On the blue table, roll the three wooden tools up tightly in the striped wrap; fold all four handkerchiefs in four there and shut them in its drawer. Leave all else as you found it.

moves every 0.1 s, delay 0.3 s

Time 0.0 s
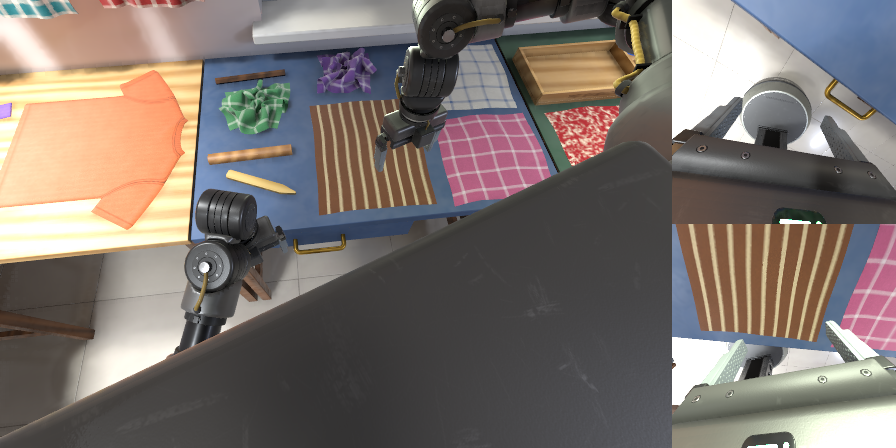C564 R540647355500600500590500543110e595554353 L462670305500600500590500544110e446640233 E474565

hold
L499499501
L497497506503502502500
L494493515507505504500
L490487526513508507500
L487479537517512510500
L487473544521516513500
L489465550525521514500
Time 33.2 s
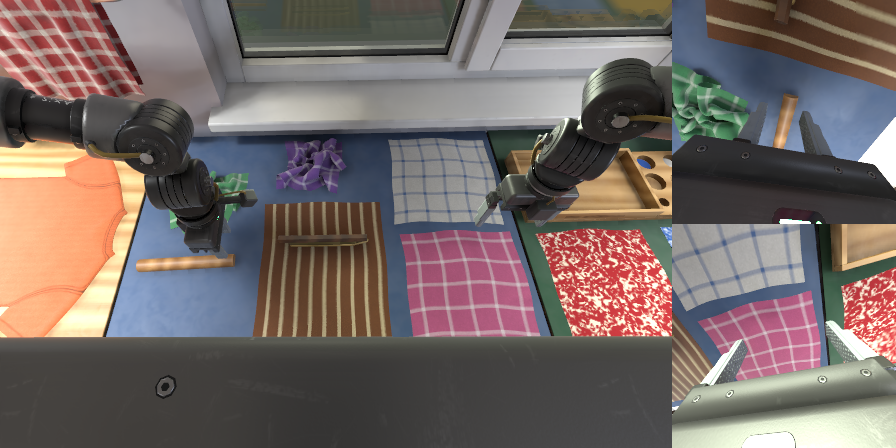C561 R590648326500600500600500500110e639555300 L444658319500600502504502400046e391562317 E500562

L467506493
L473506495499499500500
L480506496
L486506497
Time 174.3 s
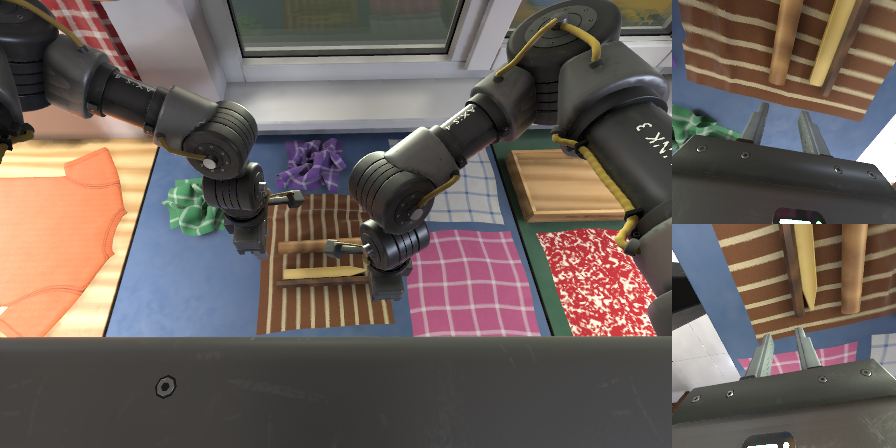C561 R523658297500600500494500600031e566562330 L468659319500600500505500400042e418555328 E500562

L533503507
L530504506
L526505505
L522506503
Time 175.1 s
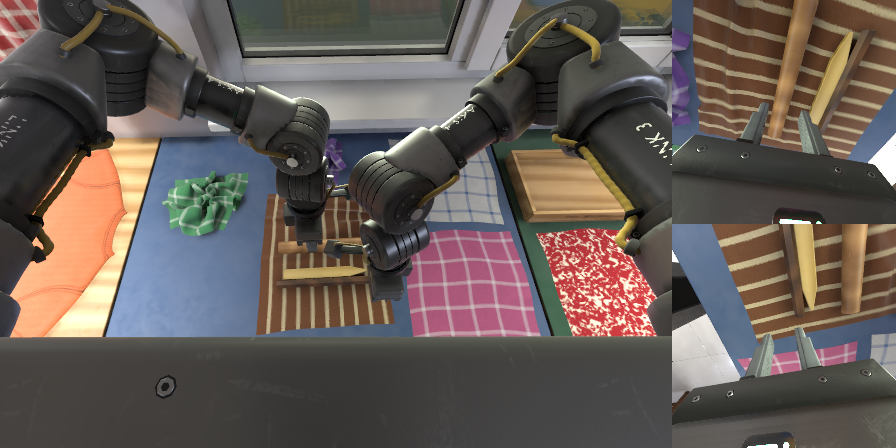C561 R523658297500600500494500600031e566562330 L492662324500600500506500400042e441559330 E500562

L504514500
L501512500e506507498
L500510500
L500509500
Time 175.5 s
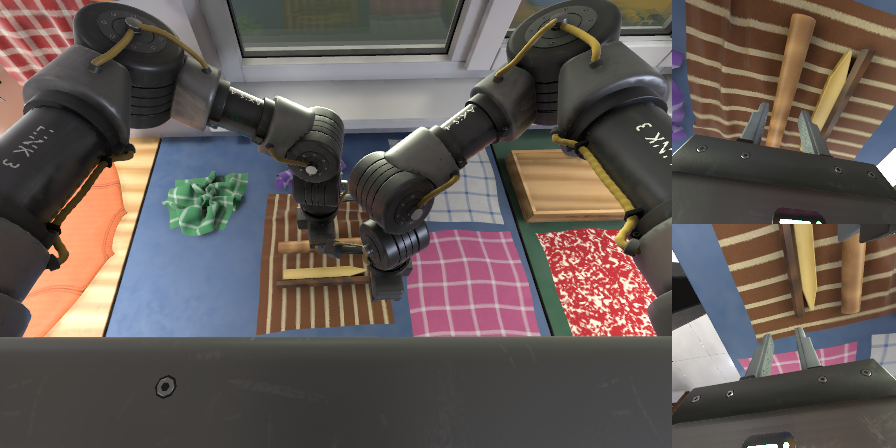C561 R523658297500600500494500600031e566562330 L497667325500600500506500400042e446564330 E500562

L500508500
L500505500
L500502500
hold
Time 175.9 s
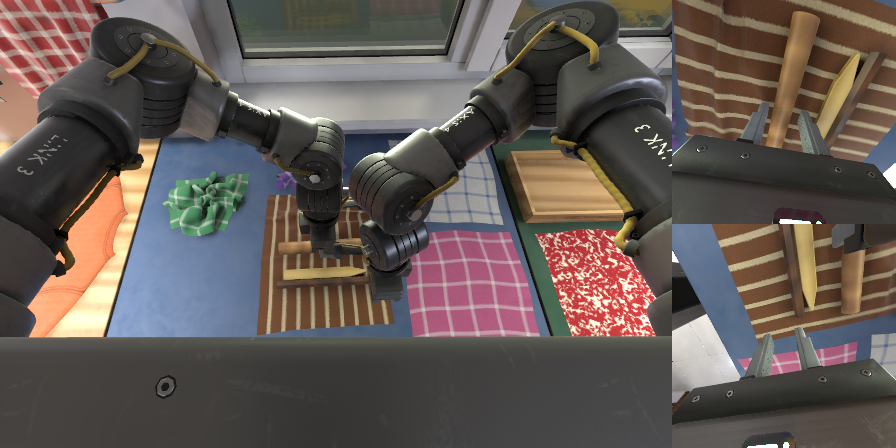C561 R523659297500600500494500600031e567563330 L497672325500600500506500400042e448567329 E500562

hold
L500500500500500500496
hold
hold
L500500500500500500496
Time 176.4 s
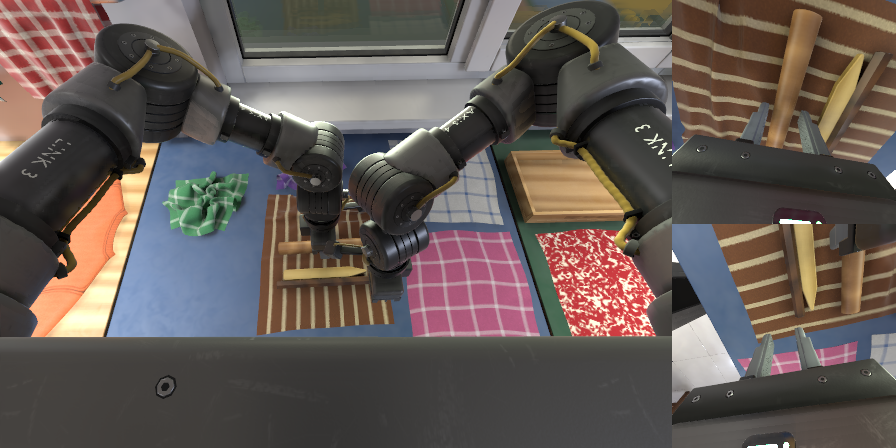C561 R523659297500600500494500600031e567563330 L497673325500600500506500400042e448568329 E500562

hold
hold
L500499500500500500496
hold
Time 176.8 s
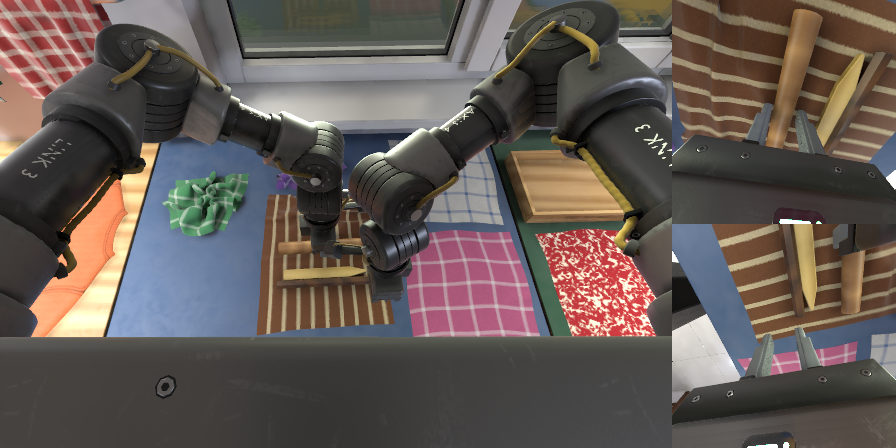C561 R523659297500600500494500600031e567563330 L497673325500600500506500400034e448568329 E500562

L500500500500500500496
hold
L500500499500500500496
hold
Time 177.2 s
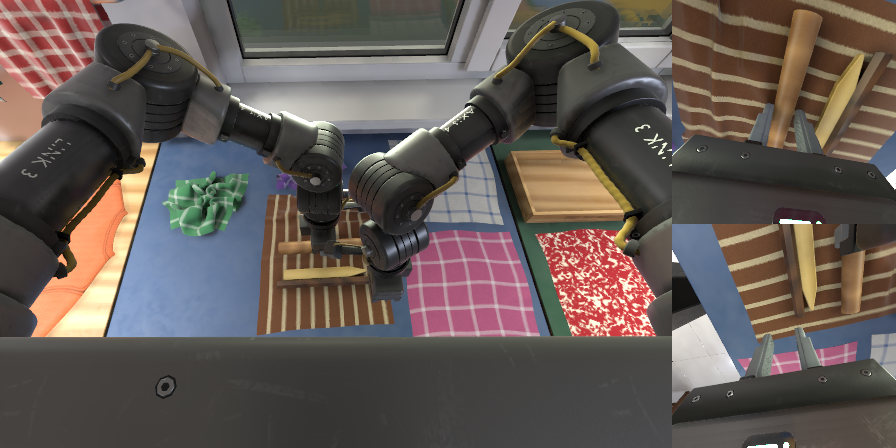C561 R523659297500600500494500600031e567563330 L497673325500600500506500400030e448568329 E500562

L500500500
hold
hold
hold
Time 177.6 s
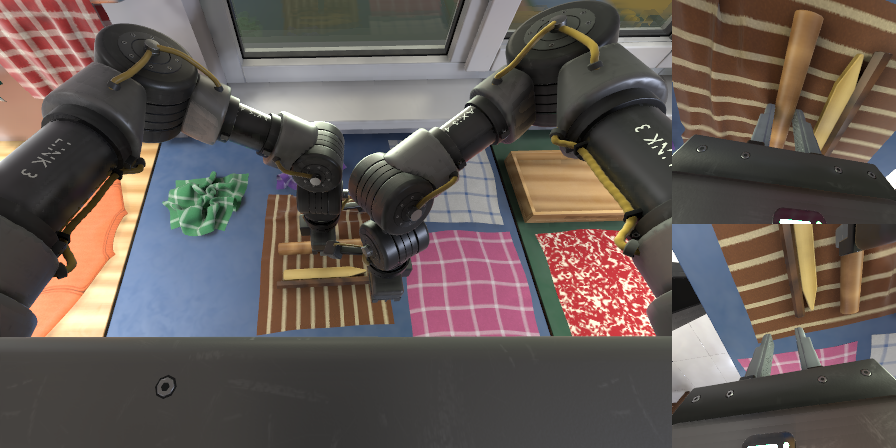C561 R523659297500600500494500600031e567563330 L497673325500600500506500400027e448568329 E500562

R503501497500500502500 L500497499
R506501494500500504500 L500494499
R508502491500500506500 L500491499
R509502490499500507500 L500491498
R510503489499500507500 L500492498
R510503490500500507500 L499493498
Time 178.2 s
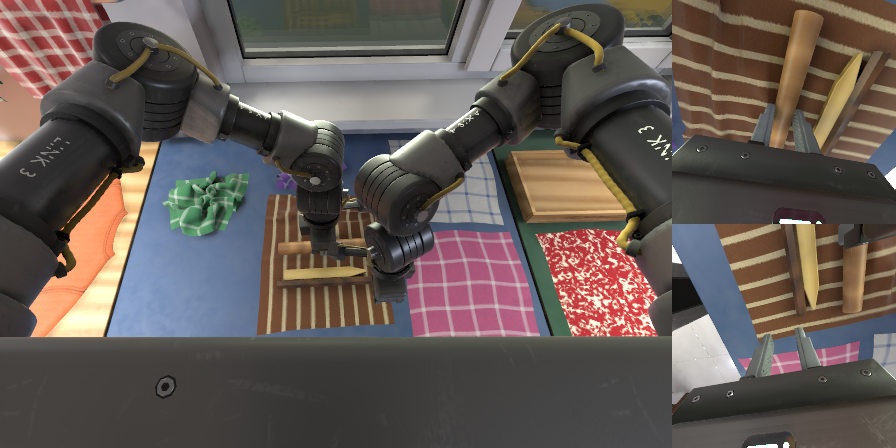C561 R524659296497600500494500600031e569564330 L497672324500600500506500400027e448567329 E500562

R509503489500500507500 L499495496
R508502490500500507500 L499497493
R507501492499500506500 L500499489
R506501494500500504500 L500499486
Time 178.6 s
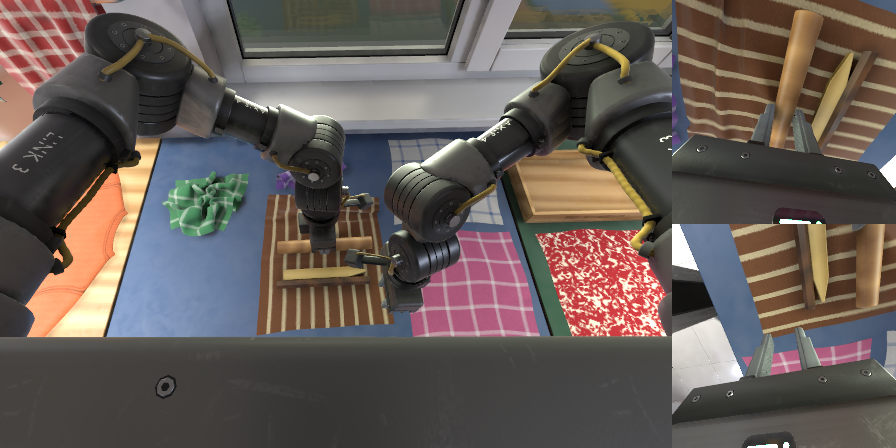C561 R528660292488599499494500600031e580568328 L497669324500600500506500400027e447565329 E500562

R503501497500500502500 L500499483
R501500499500500501500 L500499482
L500499482e505499500
L500499483
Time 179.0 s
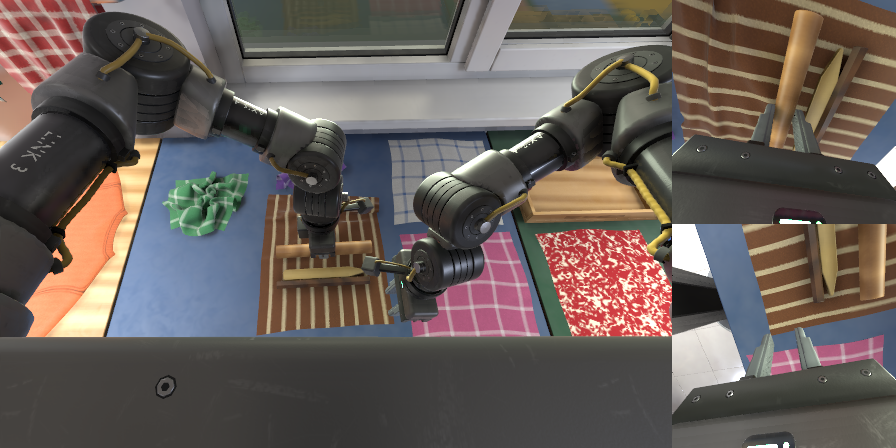C561 R531661289480598499494500600031e591572325 L497668320500600500506500400027e446565329 E500562

L500499486
L500500489
L500501492
L500503495
